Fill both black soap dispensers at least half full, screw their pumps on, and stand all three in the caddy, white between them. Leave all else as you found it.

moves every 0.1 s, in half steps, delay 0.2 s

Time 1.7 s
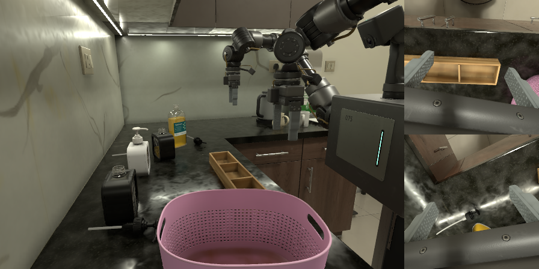C514 R538534519500600500501500400110e600469528 L556542401500600500501500400110e594458345

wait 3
Re499496506 Le496494499
hold
R500502500e498492512 L500502500e490488500
Re498490514 Le488486500
Re497488519 Le484482500
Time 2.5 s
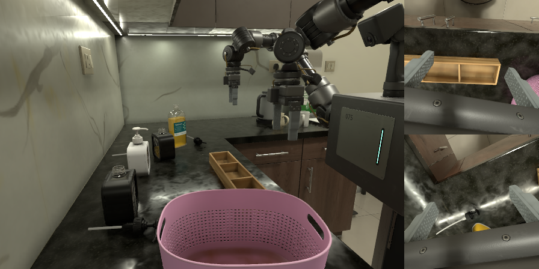C514 R538534519500600500501500400110e600468529 L556542401500600500501500400110e593457345

Re497488519 Le484482500
Re497486519 Le482480501
Re497484519 Le480478501
Re495482521 Le478476501
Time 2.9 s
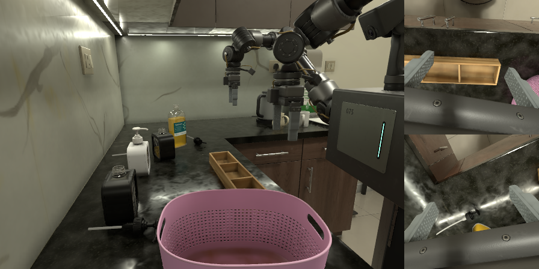C514 R538535519500600500501500400110e599466532 L556543401500600500501500400110e591454345

Re493480521 Le478474503
Re493480521 Le477472506
Re493478521 Le475472506
Re491478522 Le475472508
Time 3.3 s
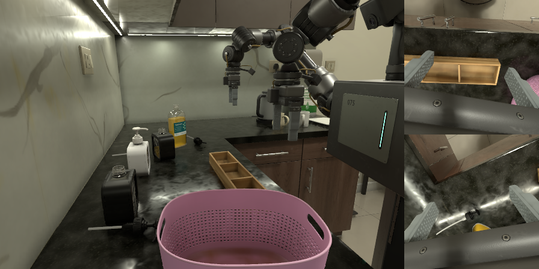C514 R538535519500600500501500400110e598463536 L556543401500600500501500400110e587449346

Re491478520 Le473472508
Re491478518 Le473472508
Re491476518 Le473472510
Re490476516 Le473474510
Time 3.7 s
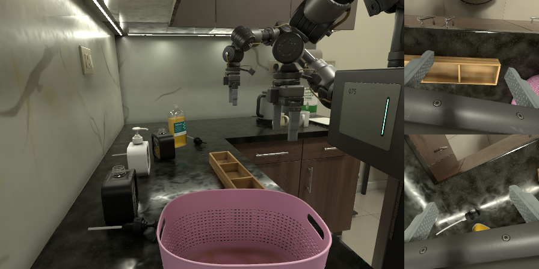C514 R538535519500600500501500400110e597458539 L556543401500600500501500400110e582444347

Re490478516 Le473476510
Re488478514 Le473476510
Re488476514 Le474476512
Re488476512 Le474476514
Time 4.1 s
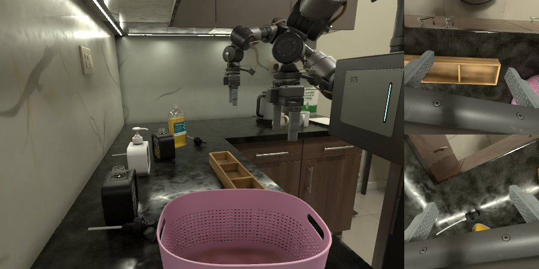C514 R538535519500600500501500400110e595454543 L556543401500600500501500400110e576438349

Re488476512 Le474478514
Re487476510 Le474480514
Re487478510 Le474480514
Re487478510 Le474482514
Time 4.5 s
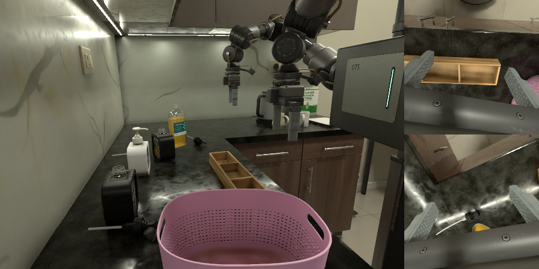C514 R538535519500600500501500400110e592449545 L556543401500600500501500400110e571434352

Re487478508 Le476482514
Re487478508 Le476484514
Re487478506 Le476484514
Re487478506 Le476484514
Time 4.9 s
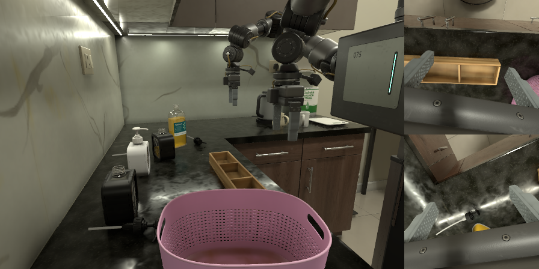C514 R537535519500600500501500400110e589444547 L556543401500600500501500400110e566430355

Re487478506 Le478484514
R502498500e489482506 Le480488513
Re490486504 L502498500e483490511
Re492488503 Le489492506
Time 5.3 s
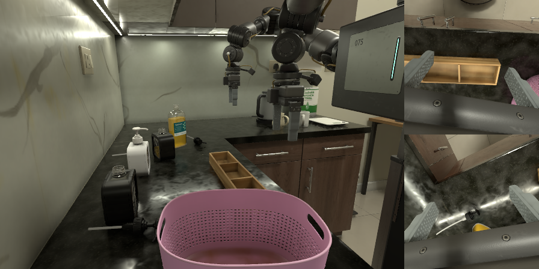C514 R538535519500600500501500400110e586440548 L556543401500600500501500400110e561427358

Re494490501 Le491494505
R500498500
Re496492501 Le494496503
L500498500
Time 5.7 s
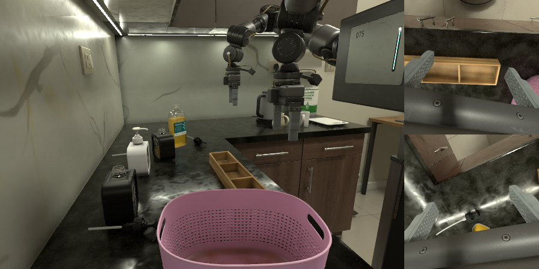C514 R538535519500600500501500400110e585438548 L556543401500600500501500400110e559426359

hold
hold
hold
hold
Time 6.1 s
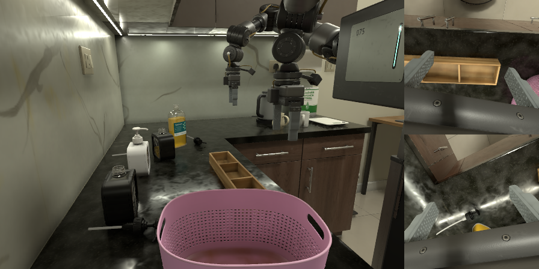C514 R538535519500600500501500400110e584437548 L556542401500600500501500400110e558425360

B502500506
B507500520
R497500496 B513500534
L495502495 B514500538
B510500528
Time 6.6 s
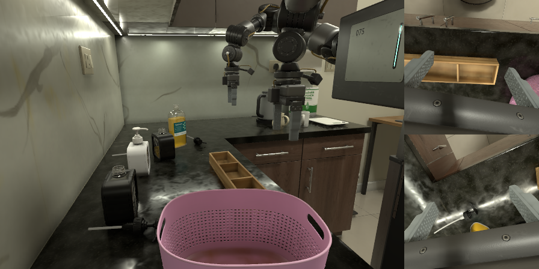C514 R535534516500600500503500400110e580437547 L556542400500600500503500400110e558425358

hold
R510496505 L508496506
R512496509
hold
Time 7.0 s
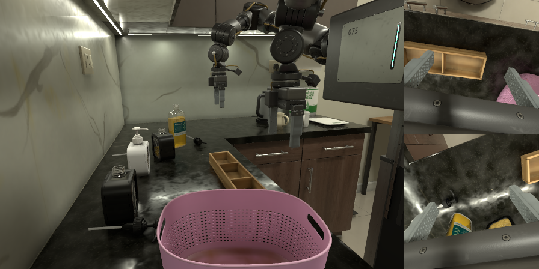C514 R520535504501600501512500401110e565436540 L552543390501600500512500401110e559425350

hold
L494502494
hold
hold
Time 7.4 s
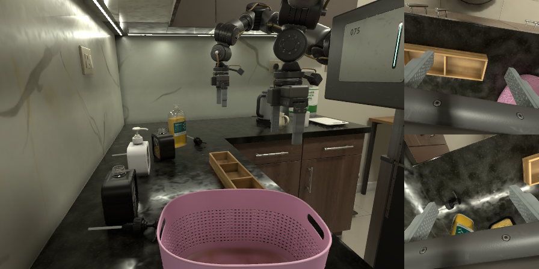C514 R523535507500600500511500401110e566437541 L553542392500600500511500401110e559425350

hold
hold
hold
E499505
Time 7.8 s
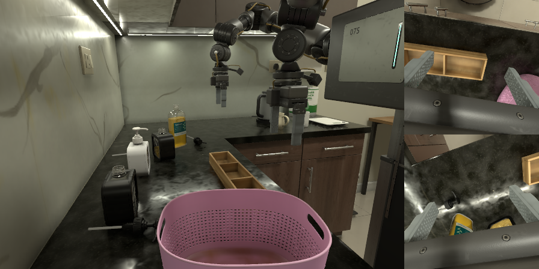C514 R523534506500600500511500401110e566437540 L553542392500600500511500401110e559425350

E497525
E494552
E492572
E492570
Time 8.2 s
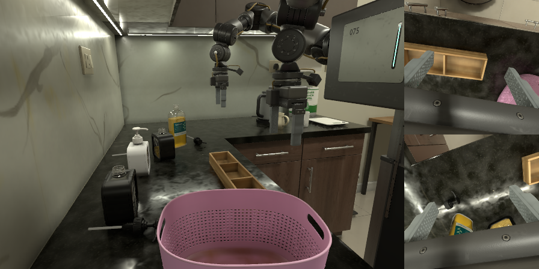C514 R522535506500600500511500401110e566437540 L553542391500600500511500401110e559425350

E495549
hold
hold
hold
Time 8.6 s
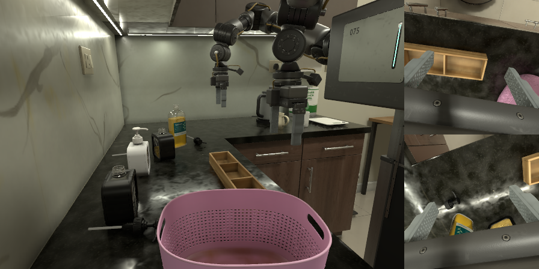C514 R522535506500600500511500401110e566437540 L553542391500600500511500401110e559425350

hold
hold
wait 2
R500498502
R499498506500500502500
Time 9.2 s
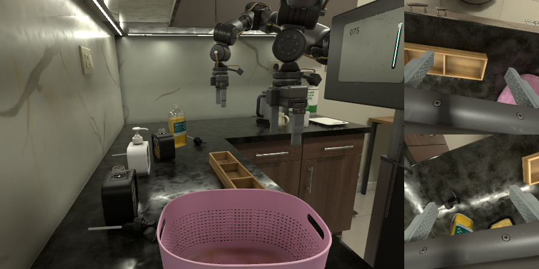C514 R522535506500600500511500401110e566437540 L553542391500600500511500401110e559425350

R497496512498500504500e513496507
R498494520499500506500e519492510
R496490526499500508500e527490516
R497490532497500510500e532492521
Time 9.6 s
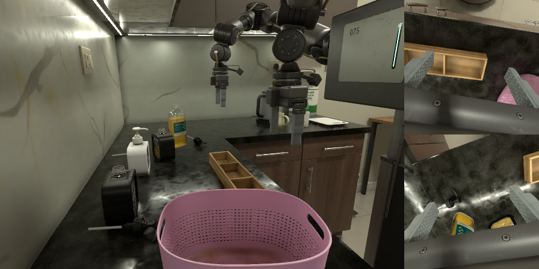C514 R522534508498600499511500401110e567436541 L553542391500600500511500401110e559425350

R495490539497502512500e540492525
R494488547495502514500e547492528
R496488549495502514500e553496531
R496490551493500517500e557498535
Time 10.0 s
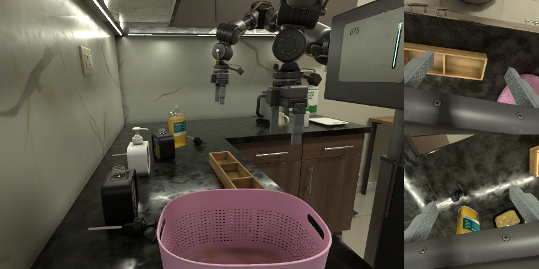C514 R521532515491600498511499401110e573434545 L553542391500600500511500401110e559425350

R499492552494500519500e563502537
R501494552492500521500e568508538
R502498550492500523500e570516540
R502502546490500523500e570522540
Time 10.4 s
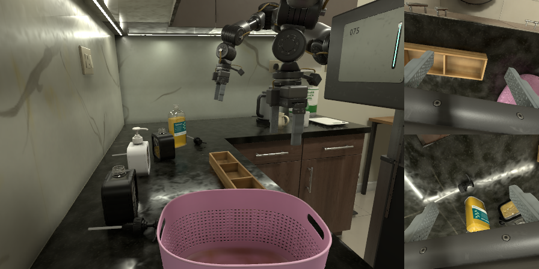C514 R520530525480598493511495401110e584434552 L553542391500600500511500401110e559425350

R502508540490500525500e568530538
R501512534488498525500e565538536
R500516524488496525500e561546535
R497520514488496527500
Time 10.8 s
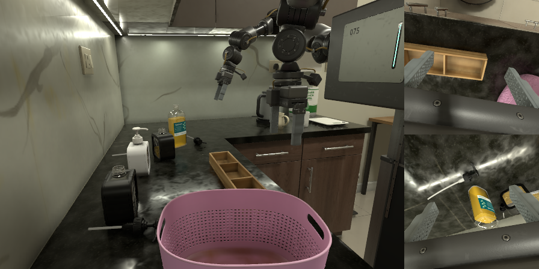C514 R521531534464592486512490401110e598438559 L553542391500600500511500401110e559425350

R492524505488496527500
R490526495488496527500e541564529
R485528485488494527500e532570525
R480526474488492527500e524574522
